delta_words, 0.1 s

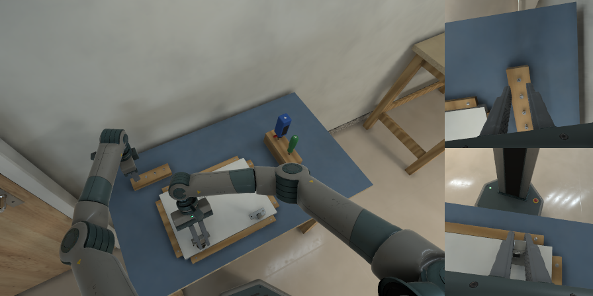R -60 1005 214, 24 84 -48, -89 0 -45, 17. L -344 999 480, 0 100 0, -45 0 89, 28. Base. Camera 1086, 1 85 52, 100 -1 0

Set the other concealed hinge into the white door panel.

R left 3 down 12 near 9 tipaway 0 close 17 L right 0 tipaway 0 B500500500
